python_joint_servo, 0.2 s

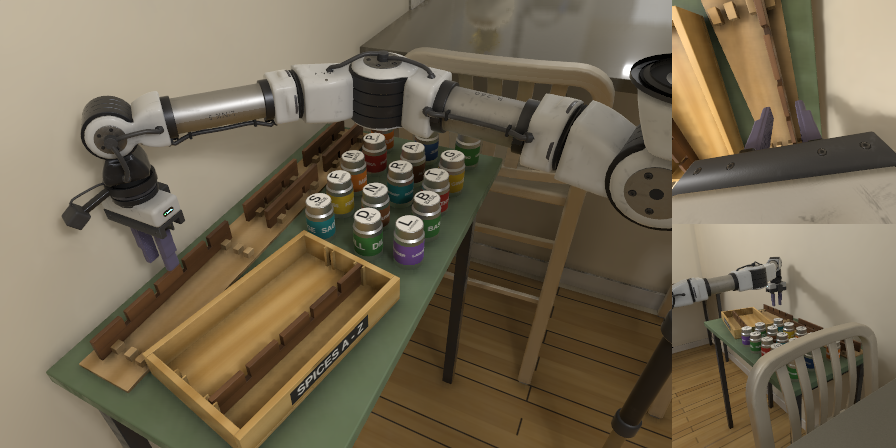R joints 8 94 -90 59 -87 92 -41, 854 242 81, 0 -1 -100, 100 3 0, 32. Torso joints 585. Base. Camera 297 578 585, 44 -65 -62, -86 -51 -7
arm.servo_j([0.140, 1.641, -1.574, 1.033, -1.514, 1.607, -0.710])
arm.gripper.move(0.032)
torso.move(0.585)
base.move(0.000, 0.000, 0.000)

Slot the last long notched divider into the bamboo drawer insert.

arm.servo_j([0.141, 1.599, -1.599, 1.037, -1.538, 1.562, -0.709])
